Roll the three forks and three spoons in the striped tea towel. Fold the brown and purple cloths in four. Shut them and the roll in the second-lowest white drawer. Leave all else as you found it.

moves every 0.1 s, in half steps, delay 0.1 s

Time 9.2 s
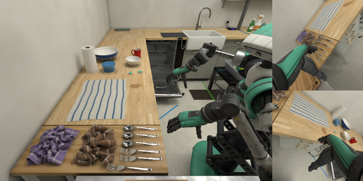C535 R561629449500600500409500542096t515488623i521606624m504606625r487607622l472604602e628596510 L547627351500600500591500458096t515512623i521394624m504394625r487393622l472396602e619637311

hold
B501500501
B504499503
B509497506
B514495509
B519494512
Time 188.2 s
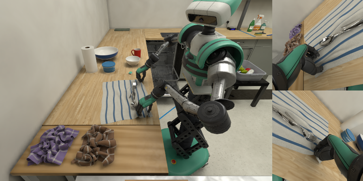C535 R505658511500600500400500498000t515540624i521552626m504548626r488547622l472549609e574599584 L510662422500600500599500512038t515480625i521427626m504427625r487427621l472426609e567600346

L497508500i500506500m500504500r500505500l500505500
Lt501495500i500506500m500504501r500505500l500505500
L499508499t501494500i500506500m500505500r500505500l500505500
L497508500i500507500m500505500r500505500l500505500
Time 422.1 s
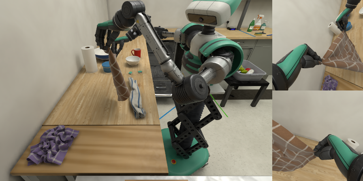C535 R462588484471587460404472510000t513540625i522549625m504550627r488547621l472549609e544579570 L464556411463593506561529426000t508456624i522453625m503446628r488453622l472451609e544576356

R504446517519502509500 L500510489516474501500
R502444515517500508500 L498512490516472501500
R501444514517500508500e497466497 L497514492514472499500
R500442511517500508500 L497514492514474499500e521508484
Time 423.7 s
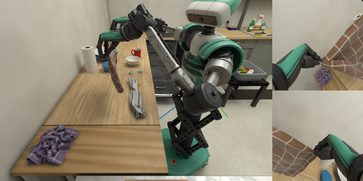C535 R463561489458590486410457501000t513540625i522549625m504551627r488547621l472549609e541563566 L463563407459591510585542468000t508456624i522453625m503446628r488453622l472451609e552581349

hold
hold
hold
hold
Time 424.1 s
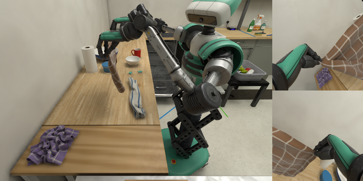C535 R463561490458590486410457501000t513540625i522549625m504551627r488547621l472549609e541563566 L463563407459591510585542468000t508456624i522453625m503446628r488453622l472451609e552581349

hold
hold
hold
hold
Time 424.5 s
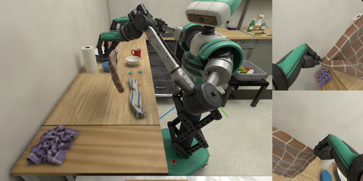C535 R463561489458590486410457501000t513540625i522549625m504551627r488547621l472549609e541563566 L463563407459591510585542468000t508456624i522453625m503446628r488453622l472451609e552581349

hold
hold
hold
R472462501 L472460498
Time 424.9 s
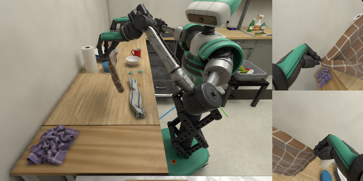C535 R463561490458590486410457501000t513540625i522549625m504551627r488547621l472549609e541563566 L463563407459591510585542468000t508456624i522453625m503446628r488453622l472451609e552581349

R436426501 L436426498
R390422502 L391422500
R361446503e458468418 L363446501
R397472503e473478440 L397472503
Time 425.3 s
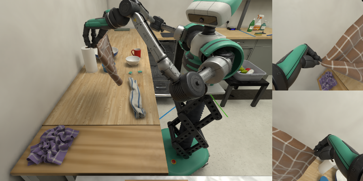C535 R447549490458590486409458501000t513540625i522549625m504551627r488547621l472549609e536559557 L447550407460591510585541468000t508456624i522453625m503446628r488453622l472451609e541576359

R460494502 L463494502
R537542501 L538542497
R592588500 L590588496e572572416
R613612501 L612614497e596572404
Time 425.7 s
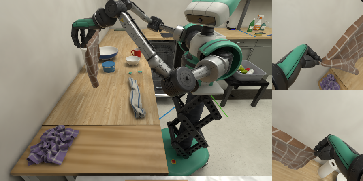C535 R442553490458590486409458501000t513540625i522549625m504551627r488547621l472549609e534558552 L442554407459591510585541468000t508456624i522453625m503446628r488453622l472451609e536573365

R608598501 L608598498
R584566501 L585566499
R543514501 L545514501
R513472501 L514472499
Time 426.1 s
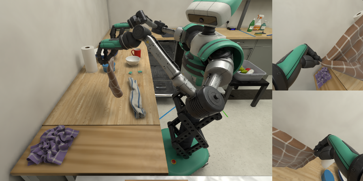C535 R462570489457589486410456501000t513540625i522549625m504551627r488547621l472549609e542568567 L462571407458590510585543468000t508456624i522453625m503446628r488453622l472451609e555584348

R499454501e497472492 L500452500e486490506
R499460501 L500460500
R501476501 L501476499
hold
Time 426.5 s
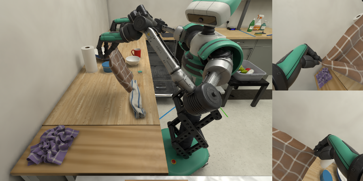C535 R463562490457589486410457501000t513540625i522549625m504551627r488547621l472549609e542564566 L463563407459591510585542468000t508456624i522453625m503446628r488453622l472451609e553582349

hold
hold
hold
hold
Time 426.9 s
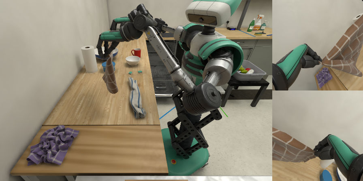C535 R463561490458590486410457501000t513540625i522549625m504551627r488547621l472549609e542563566 L463563407459591510585542468000t508456624i522453625m503446628r488453622l472451609e552581349

hold
hold
hold
hold
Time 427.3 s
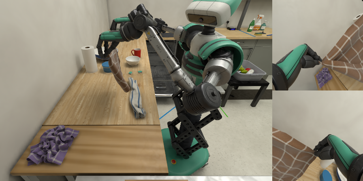C535 R463561490458590486410457501000t513540625i522549625m504551627r488547621l472549609e542563566 L463563407459591510585542468000t508456624i522453625m503446628r488453622l472451609e552581349

hold
hold
hold
hold
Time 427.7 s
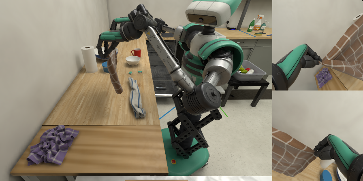C535 R463562490458590486410457501000t513540625i522549625m504551627r488547621l472549609e542563566 L463563407459591510585542468000t508456624i522453625m503446628r488453622l472451609e552581349

hold
hold
hold
hold
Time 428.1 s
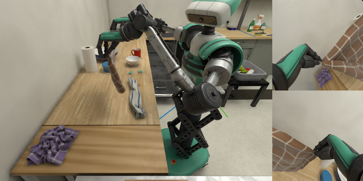C535 R463561490458590486410457501000t513540625i522549625m504551627r488547621l472549609e542563566 L463563407459591510585542468000t508456624i522453625m503446628r488453622l472451609e552581349

hold
hold
hold
hold
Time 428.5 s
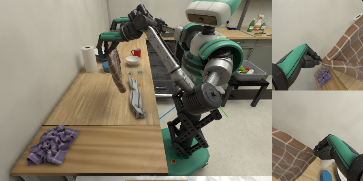C535 R463561490458590486410457501000t513540625i522549625m504551627r488547621l472549609e542563566 L463563407459591510585542468000t508456624i522453625m503446628r488453622l472451609e552581349

hold
hold
hold
hold
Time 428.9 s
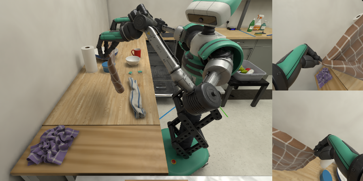C535 R463561490458590486410457501000t513540625i522549625m504551627r488547621l472549609e542563566 L463563407459591510585542468000t508456624i522453625m503446628r488453622l472451609e552581349

hold
hold
hold
hold
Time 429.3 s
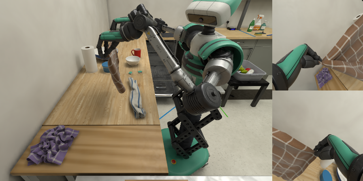C535 R463561490458590486410457501000t513540625i522549625m504551627r488547621l472549609e542563566 L463563407459591510585542468000t508456624i522453625m503446628r488453622l472451609e552581349

hold
hold
hold
hold
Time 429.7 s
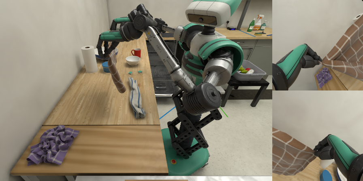C535 R463561490458590486410457501000t513540625i522549625m504551627r488547621l472549609e542563566 L463563407459591510585542468000t508456624i522453625m503446628r488453622l472451609e552581349

hold
hold
hold
hold
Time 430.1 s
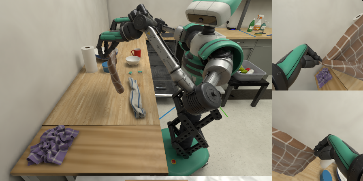C535 R463561490458590486410457501000t513540625i522549625m504551627r488547621l472549609e542563566 L463563407459591510585542468000t508456624i522453625m503446628r488453622l472451609e552581349

hold
hold
hold
hold
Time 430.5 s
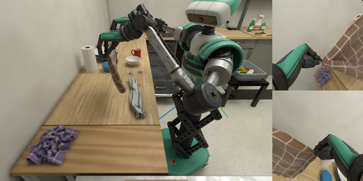C535 R463561490458590486410457501000t513540625i522549625m504551627r488547621l472549609e542563566 L463563407459591510585542468000t508456624i522453625m503446628r488453622l472451609e552581349

hold
hold
hold
hold
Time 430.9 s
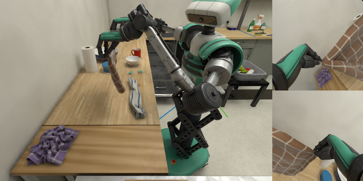C535 R463561490458590486410457501000t513540625i522549625m504551627r488547621l472549609e542563566 L463563407459591510585542468000t508456624i522453625m503446628r488453622l472451609e552581349

hold
hold
hold
hold
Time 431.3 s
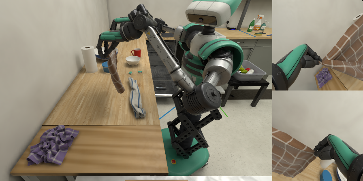C535 R463561490458590486410457501000t513540625i522549625m504551627r488547621l472549609e542563566 L463563407459591510585542468000t508456624i522453625m503446628r488453622l472451609e552581349

hold
hold
hold
hold
R500512500 L501514501500498500500
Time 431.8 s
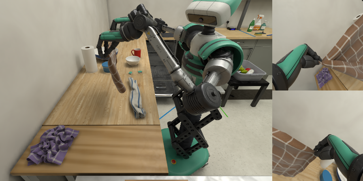C535 R463561490458590486410457501000t513540625i522549625m504551627r488547621l472549609e542563566 L463563407459591510585542468000t508456624i522453625m503446628r488453622l472451609e552581349

R500530500501502499500 L500530503500496500500
R500550503504502498500 L499548504499492501500
R500560503 L500560506499490501500
R500568500503502500500 L500568506500490500500
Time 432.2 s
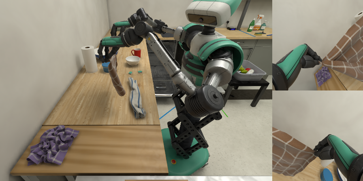C535 R463569490458590488409458501000t513540625i522549625m504551627r488547621l472549609e542566567 L463570408458591508586542471000t508456624i522453625m503446628r488453622l472451609e554583348

R500568500503502500500 L497568503500492500500
R494568500e505522507 L492568500
R486568501e503520506 L487568499e517514494
R480564501 L479566499
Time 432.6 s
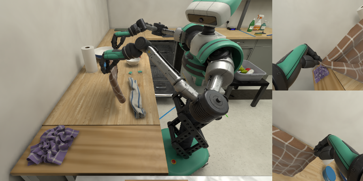C535 R462584490458590490409458502000t513540625i522549625m504551627r488547621l472549609e543571568 L462584408458590506587542475000t508456624i522453625m503446628r488453622l472451609e559588346

R476560500 L473560500501500501500
R470560500500500503500 L467560500502500504500
R462556500500500506500 L462556500
R456554500500500506500 L456552500502500504500
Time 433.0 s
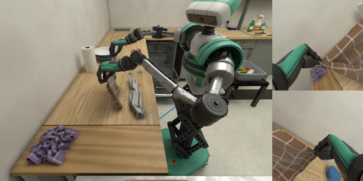C535 R456596490457590490410457502000t513540625i522549625m504551627r488547621l472549609e542577568 L456597408456590507586544475000t508456624i522453625m503446628r488453622l472451609e560591346

R453552501500500506500 L452550499502500504500
R453550501500500506500 L452552499500500506500
R453550501500500506500e489516485 L455550499502498507500
R455552502499500507500 L456552498502498507500
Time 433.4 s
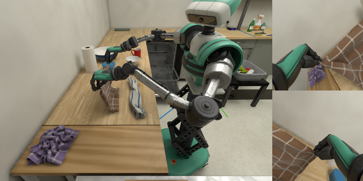C535 R446607490454588491411454501000t513540625i522549625m504551627r488547621l472549609e540582564 L446608408454588508585546475000t508456624i522453625m503446628r488453622l472451609e557597350

R455550502499500507500 L457554499502500507500
R457552499500500506500 L456552500
R457552499500500506500 L456552500500500506500
R459554500499500507500 L457552499502500507500
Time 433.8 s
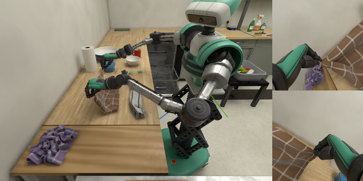C535 R436618490451587490413451501000t513540625i522549625m504551627r488547621l472549609e538587560 L436619408451587509583550476000t508456624i522453625m503446628r488453622l472451609e554602355

R458554502499500507500 L459554497502498507500
R459554500499500507500 L459554497502498507500
R459554500502500507500e490524466 L460554499502500507500
R460554502502500507500e490526464 L460556499502500507500
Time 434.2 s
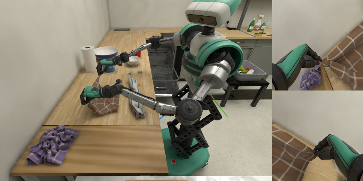C535 R428630490447584490415447501000t513541625i522549625m504551627r488547621l472549609e536593554 L428631408447584510581554477000t508456624i522453625m503446628r488453622l472451609e550608361

R462554500499502507500e490528461 L460556499
R462556500499502507500 L462558500502498504500
R462552500499500507500 L463552499502498507500
R470544500500500506500 L472544498
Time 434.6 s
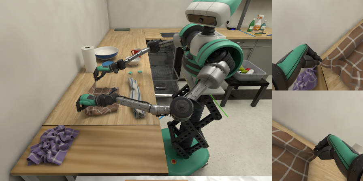C535 R419642490444582491417444501000t513541625i522549625m504551627r488547621l472549609e533599546 L419643409444582511579557477000t508456624i522453625m503446628r488453622l472451609e545611369

R480532501499500504500 L480532498500500506500
R489516500 L490516499500500503500
hold
hold
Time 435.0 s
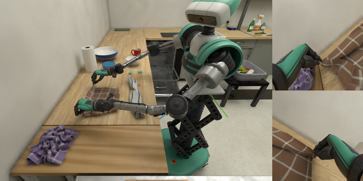C535 R415648490442581490419442501000t513541625i522549625m504551627r488547621l472549609e533603540 L415649409442581511578559478000t508456624i522453625m503446628r488453622l472451609e542612374

hold
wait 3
R500498503
hold
hold
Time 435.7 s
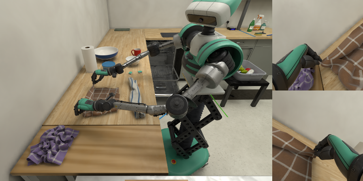C535 R415648490442581490419442501000t513541625i522549625m504551627r488547621l472549609e533603539 L416649408442581511578559478000t508456624i522453625m503446628r488453622l472451609e542612374

R500498500
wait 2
R497502500501500501500 L497506500500504500500
R494508500 L493512502501508501500
R490512499500500503500 L490520499501510501500
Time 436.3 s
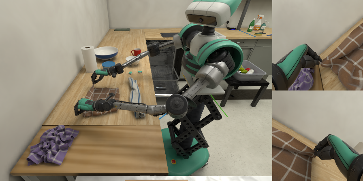C535 R415648490442581490419441501000t513541625i522549625m504551627r488547621l472549609e533603539 L415649409442581512577559477000t508456624i522453625m503446628r488453622l472451609e542611374

R487514499 L489524498501512501500
R484516499500500503500 L486526492500512503500e458440522
R484518499500502506500 L482526487502512504500e459460544
R487518499 L487526491501514501500e467486559
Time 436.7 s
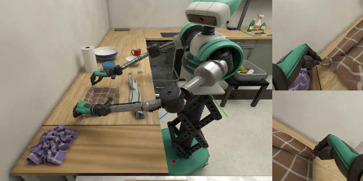C535 R412651490440580490420440501000t513541625i522549625m504551627r488547621l472549609e532605535 L413654408442579517574561472000t508456624i522453625m503447628r488453622l472451609e535600376

R490514499500500503500 L490516493500512503500e477502558
R493506502 L496510499
L499504501500502500500
L500502500499500499500
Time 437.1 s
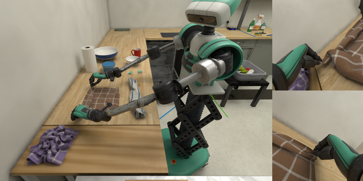C535 R410654490439578491421439501000t513541625i522549625m504551627r488547621l472549609e532607529 L410657407442578522570562466000t508456624i522453625m503447628r488453622l472451609e530599386

hold
hold
Lt509482494i498507497m501508496r499497500l500498501
Lt508499499i499493501m501496498r499489501l498489501
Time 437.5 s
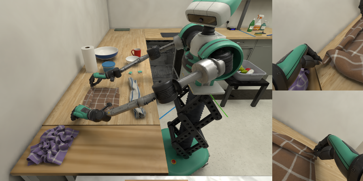C535 R410654490439578491421438501000t513541625i522549625m504551627r488547621l472549609e532607529 L410658407442579522571562466000t508456624i522453625m503446628r488453622l472451609e529599387

Lt507517500i500482502m501484499r499479501l498480501
Lt508521501i500478502m501486499r500479500l500480500
Lt507524499i499477498m500486498l501488499
Lt502512499i499488498m500493499r501493499l501493499
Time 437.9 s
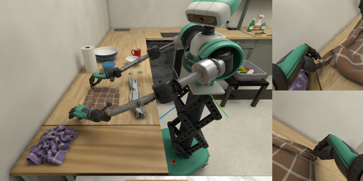C535 R410654490439578491421438501000t513541625i522549625m504551627r488547621l472549609e532607529 L410658407442579522571562466023t515472625i522436627m504433626r487432622l471431610e529599387

Lt500504499m500497499l501496499
hold
Lt499499501i500501501
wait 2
Lt500499500
